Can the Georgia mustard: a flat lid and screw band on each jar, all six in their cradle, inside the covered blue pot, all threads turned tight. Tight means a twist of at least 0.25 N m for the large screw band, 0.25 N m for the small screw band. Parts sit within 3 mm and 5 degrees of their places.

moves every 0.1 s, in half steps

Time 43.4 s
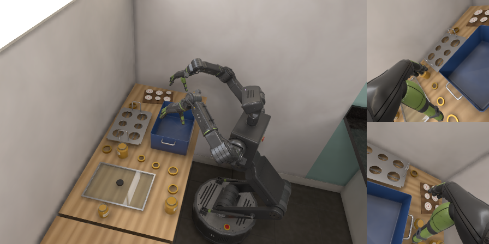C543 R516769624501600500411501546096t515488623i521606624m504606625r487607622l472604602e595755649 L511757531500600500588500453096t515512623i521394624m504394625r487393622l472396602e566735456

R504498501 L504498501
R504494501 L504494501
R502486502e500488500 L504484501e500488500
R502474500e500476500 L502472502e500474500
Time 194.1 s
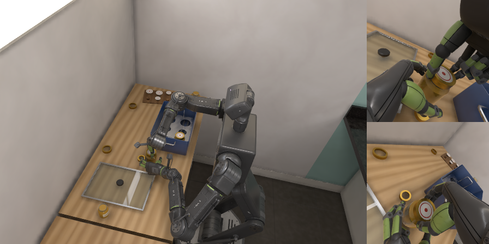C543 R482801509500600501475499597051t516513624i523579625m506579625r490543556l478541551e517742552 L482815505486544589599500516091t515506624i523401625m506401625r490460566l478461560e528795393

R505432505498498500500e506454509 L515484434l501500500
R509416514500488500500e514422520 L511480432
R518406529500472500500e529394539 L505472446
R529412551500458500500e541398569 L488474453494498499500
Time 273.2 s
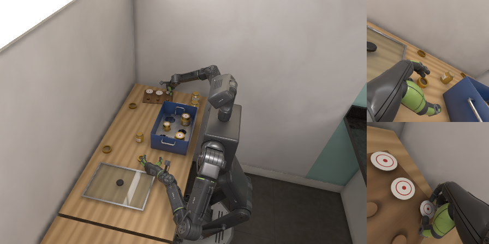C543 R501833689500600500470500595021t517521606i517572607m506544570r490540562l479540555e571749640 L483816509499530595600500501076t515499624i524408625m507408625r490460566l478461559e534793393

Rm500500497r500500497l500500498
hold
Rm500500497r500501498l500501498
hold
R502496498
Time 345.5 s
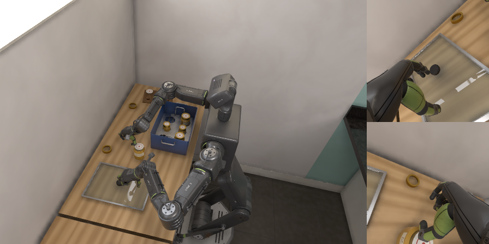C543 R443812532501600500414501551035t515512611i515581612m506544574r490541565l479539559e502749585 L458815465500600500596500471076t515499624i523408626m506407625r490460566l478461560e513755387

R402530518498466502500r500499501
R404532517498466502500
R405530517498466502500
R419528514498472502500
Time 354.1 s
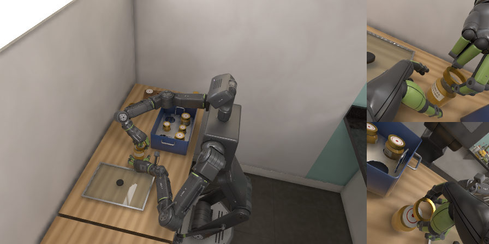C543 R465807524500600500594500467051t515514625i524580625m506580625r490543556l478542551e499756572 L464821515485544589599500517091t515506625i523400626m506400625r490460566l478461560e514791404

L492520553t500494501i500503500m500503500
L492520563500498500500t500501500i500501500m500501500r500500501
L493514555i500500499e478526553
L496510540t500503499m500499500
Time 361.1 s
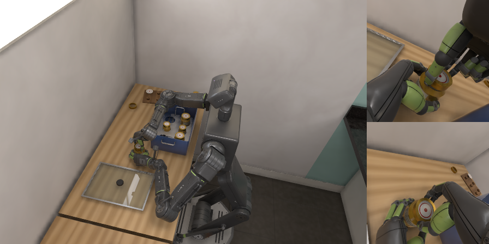C543 R462815529500600500453500588051t515513624i524580626m505579625r490543556l478542551e501759577 L462826529484543589598500518061t516491624i523416625m506415625r490457556l478458551e509799417

R500498500500574500500e484460442
R500498500500554502500e492476461
R500498502500534502500
R502498502500518500500
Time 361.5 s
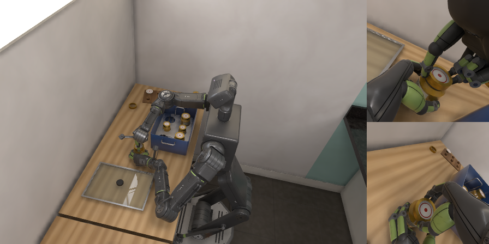C543 R462815529499600500493500600051t515513624i524580626m505579625r490543556l478542551e499754569 L462826529484543589598500518061t516491624i523416625m506415625r490457556l478458551e509799417

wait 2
Rt503527494i498487498m501487497
Rt501512499i499494500m500495499 Lt501469495
Rt500499500i500501500m500501500
R500500502500498500500t500497500i501503500m500503500
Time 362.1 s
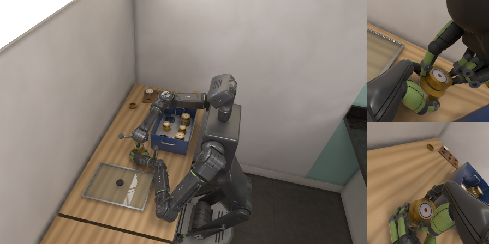C543 R462814529500600500495500600053t515512624i524581626m505580625r490543556l478542551e499754568 L462826529484543589598500518061t516491624i523416625m506415625r490457556l478458551e509799417

R500500502500484500500t500496500i500504500m500504500
R502498502500466500500t500492500i500508500m500508500r500499504l500498503e499472515
R502498502500438500500t500494500i500504500m501507500l500499503e500450531
R503496504500414500500t500497500m501503500r500498507l501498506
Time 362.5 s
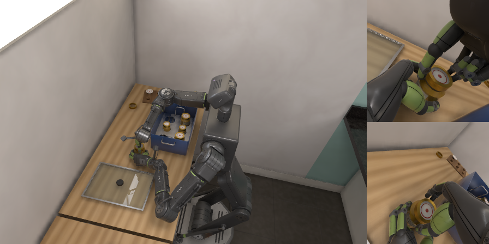C543 R462815529500600500470500595068t515505624i524588626m505588625r490542559l478541553e499749572 L462826529484543589598500518061t515491624i523416625m506415625r490457556l478458551e509800417

R503498504500400500500t500501500l501500503
R500498502500398500500r500501503l500500503
R502498502500400498500r500500502l500500502
R502498502500400498500r500500502
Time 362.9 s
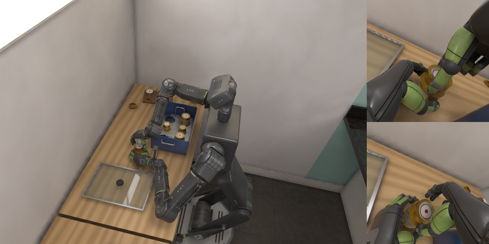C543 R462815529500600500413500550067t515506624i524587626m506588625r490542564l478540557e503743587 L462826529484543589598500518061t515491624i523416625m506415625r490457556l478458551e509800417

R502498502500398500500r500499502e535484581
R502498502500398500500l500500501
R500498502498400500500r500499501e537482564
R502502502498402498500
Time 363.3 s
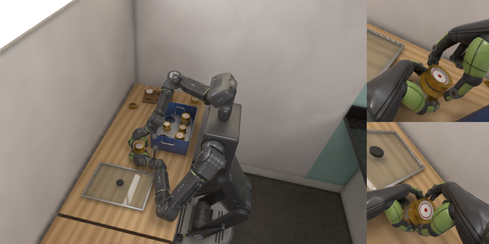C543 R462815529500600501403500477067t515506624i524587626m506588625r490540566l478540559e510740603 L462826529484543589598500518061t515491624i523416625m506415625r490457556l478458551e510799417

R502498502500418498500l501499501
R500496500500436500500
R500498500498444500500e504472497
R500498500498446500500
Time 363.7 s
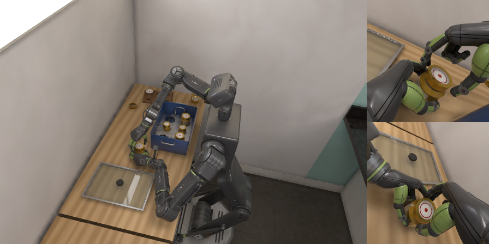C543 R463815529500600500428500431067t515506624i524587626m506588625r490540566l479539560e513734606 L462826529484543589598500518061t515491624i523416625m506415625r490457556l478458551e509799417

R500496498500448500500e501516504
R500496498500448500500
R504500501500448498500
R504498501500444500500
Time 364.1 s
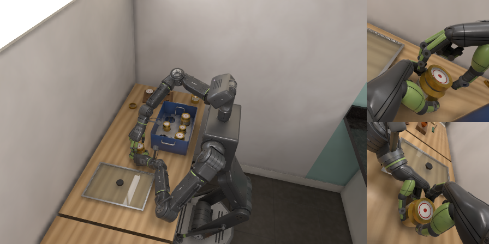C543 R462815529500600500458500409067t515506624i524587626m506588625r490540566l479539560e513740608 L462826529484544589598500518061t515491624i523416625m506415625r490457556l478458551e509800417

R504498499500434500500
R504498497498424500500
R504498497498414500500
R502498500500404500500e464528432
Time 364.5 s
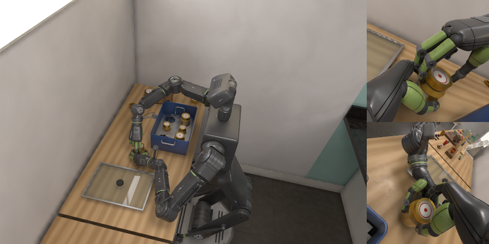C543 R462815529500600500510500401067t515506624i524587626m506588625r490540566l479539560e510752603 L462826529484544589598500518061t515491624i523416625m506415625r490457556l478458551e509799417

R502496500500398500500
R502496498500396500500
R504498499500400500500e465502395
R504498501502402502500
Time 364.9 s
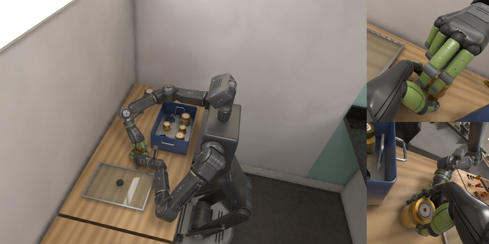C543 R462815529501600499575499434067t515506624i524587626m506588625r490540566l479539560e502755583 L462826529484543589598500518061t515491624i523416625m506415625r490457556l478458551e509799417

R502496502502420502500
R502498502502448502500
R503498504502472502500
hold
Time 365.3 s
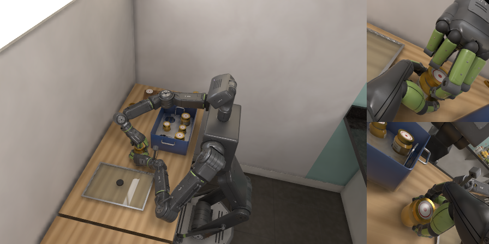C543 R462815529500600499596500471067t515506624i524587626m506588625r490540566l479539560e499754571 L462826529484543589598500518061t515491624i523416625m506415625r490457556l478458551e509799417

hold
hold
hold
Rt500508500i500493500m500492500
R502498502t500512500i500489500m500488500
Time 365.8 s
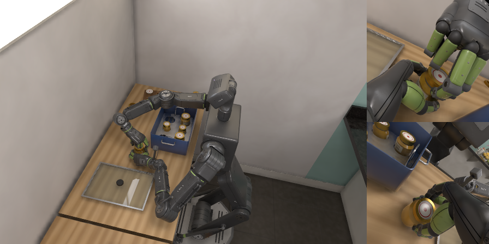C543 R462815529500600500596500471064t515507624i524586626m506586625r490540566l479539560e499754570 L462826529484543589598500518061t515491624i523416625m506415625r490457556l478458551e509799417

Rt500512500i500489500m500488500
R502498502500504500500t500499500i499500500m500499500
R502498502500522500500t501510499i499496499m500496498r500500499l500500499
R502500502500542500500t502523496i498490498m500490497r500500497l500500497e506500538
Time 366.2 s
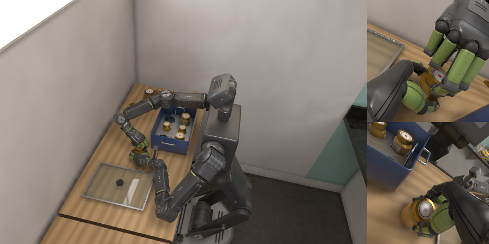C543 R462815529500600500594500465054t515512625i524582626m506581626r490540566l479539559e499755572 L462826529484543589598500518061t515491624i523416625m506415625r490457556l478458551e509799417

R503500504500566502500t503531493i499485497m500485496l501500497
R503498504500586502500i499485498r500500497e522500591
R502500502498598500500t503531493i499483498m499483496r500500497l501501497
R504500501498604500500i498483498e539492600
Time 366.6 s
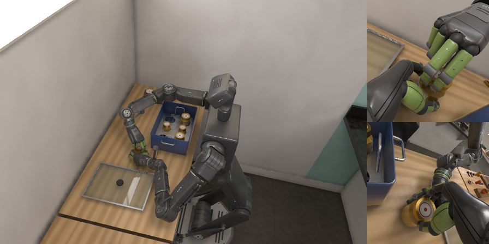C543 R462815529500600500559501419051t515514624i525580625m507580625r490540562l479539556e504755589 L462826529484543589598500517061t515491624i523416625m506415625r490457556l478458551e509799417

R504500501500606500500r500500497l500500498
R504500499500604500500r500500497l500500498
R502500500498592500500e531462555
R502500500500580502500
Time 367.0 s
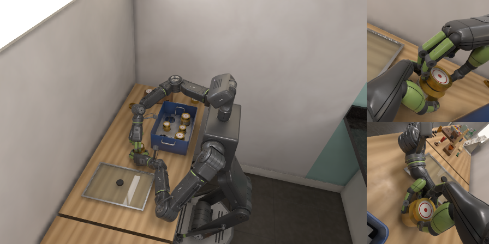C543 R462815529500600500489500401051t515513624i524580625m506579625r490540559l479540553e512749606 L462826529484544589598500517061t515491624i523416625m506415625r490457556l478458551e509799417

R500500500500572502500m500485497r500501498l500501498e510428510
R500500500500562500500
R500500500500554500500
R500500498500550500500m500485496r499501499l500501499e497458484
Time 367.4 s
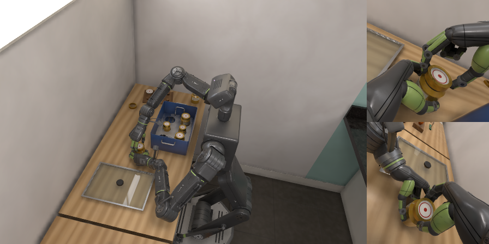C543 R462815529500600500446500416051t515513624i524580625m506579625r491540557l479541551e513733606 L462826529484543589598500517061t515491624i523416625m506415625r490457556l478458551e509800417

R502500498500548500500e500498500
R502502500500556500500e500544512
R502502500500570500500r500502499e499574515
R500500500500580502500
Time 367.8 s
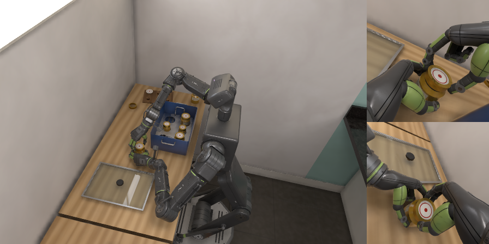C543 R463815529500600500417500444051t514513624i524580625m506579625r490542556l478542551e514739608 L462826529484544589598500517061t515491624i523416625m506415625r490457556l478458551e509799417

R500500500500592502500
R500500498500602502500
R500500498500608500500
R500498498500606500500e459526420
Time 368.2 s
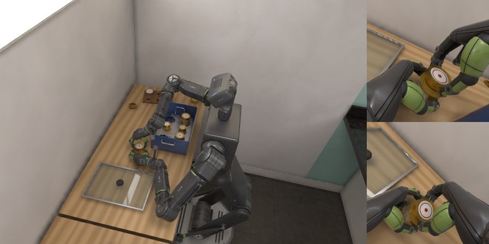C543 R462815529500600499401500512051t514513624i524579625m506579625r490543556l478542551e508748599 L462826529484544589598500518061t515491624i523416625m506415625r490457556l478458551e509799417

R502498500502596500500e463514418
R502498500502582500500e470504424
R502498500502562500500
R500498500502546500500 L502498500
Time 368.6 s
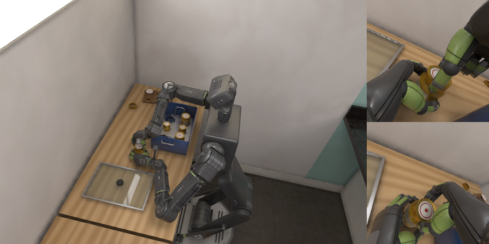C543 R462815529500600499424500565051t513513624i524579625m506579625r490543556l478542551e502749585 L462826529484543589598500518061t515491624i523416625m506415625r490457556l478458551e509800417

R500498502500536500500
R502498502500534500500t508532493i498486498
R502498502500536500500
R502498502502534498500e494498473
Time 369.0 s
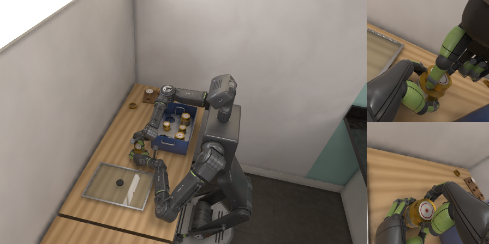C543 R462815529499600499443500582051t510513624i524579625m507580625r490543556l478542551e500752579 L462826529485543589599500517061t514491624i524416625m507415625r490457556l478458551e509800417

R502498500502526498500t511532493e495490476
R502498502500498500500e500504502 L502498502500500500500
Rt514532493m498484496
R505498503
